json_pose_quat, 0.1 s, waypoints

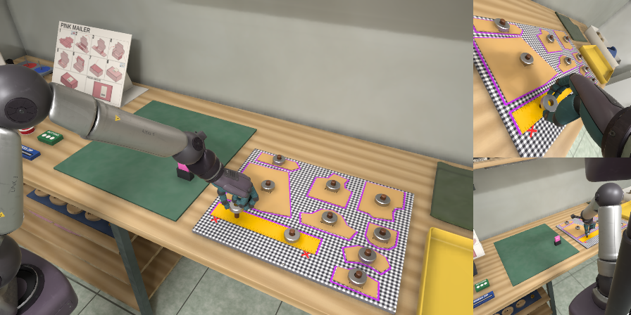R 511 -310 63, 0 0 -100, 52 -85 0, 34, tips 15 22 124, 23 70 125, 6 70 125, -11 43 56, -22 42 51. Base. Camera -83 -621 746, 70 36 -61, 45 -89 -1
{"arm": {"position": [0.511, -0.310, 0.063], "rotation": [0.001, -0.963, -0.270, 0.000], "gripper": 0.034, "thumb": [0.015, 0.022, 0.124], "index": [0.023, 0.070, 0.125], "middle": [0.006, 0.070, 0.125], "ring": [-0.011, 0.043, 0.056], "little": [-0.022, 0.042, 0.051]}, "base": [0.000, 0.000, 0.000]}

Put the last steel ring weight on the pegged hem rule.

{"arm": {"position": [0.511, -0.309, 0.058], "rotation": [0.003, -0.962, -0.273, -0.003], "gripper": 0.019, "thumb": [0.016, 0.042, 0.119], "index": [0.023, 0.060, 0.123], "middle": [0.006, 0.061, 0.122], "ring": [-0.010, 0.043, 0.056], "little": [-0.021, 0.040, 0.052]}}
